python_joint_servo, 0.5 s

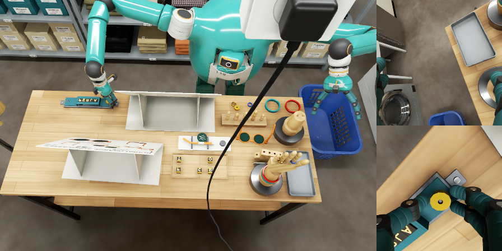R joints 110 127 -122 108 97 -68 -50, 253 -582 913, 0 0 -100, 67 75 0, 26, tips 0 -22 146, 12 21 147, -12 21 147. L joints 69 92 -22 128 -102 96 -68, 453 346 1171, 63 17 -76, -34 -82 -46, 126, tips 0 75 145, 12 -74 147, -12 -74 147. Torso joints 472. Base. Camera 961 -209 2066, -45 1 -89, -1 100 1
right.servo_j([1.911, 2.210, -2.133, 1.892, 1.701, -1.190, -0.871])
right.gripper.move(0.026)
right.move_thumb(0.000, -0.022, 0.146)
right.move_index(0.012, 0.021, 0.147)
right.move_middle(-0.012, 0.021, 0.147)
left.servo_j([1.198, 1.605, -0.392, 2.226, -1.777, 1.668, -1.188])
left.gripper.move(0.126)
left.move_thumb(0.000, 0.075, 0.145)
left.move_index(0.012, -0.074, 0.147)
left.move_middle(-0.012, -0.074, 0.147)
torso.move(0.472)
base.move(0.000, 0.000, 0.000)

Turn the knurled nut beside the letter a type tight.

right.servo_j([1.951, 2.207, -2.165, 1.876, 1.700, -1.205, -2.021])
right.move_thumb(0.000, -0.022, 0.145)
right.move_index(0.012, 0.021, 0.146)
left.servo_j([1.196, 1.603, -0.395, 2.225, -1.780, 1.667, -1.188])
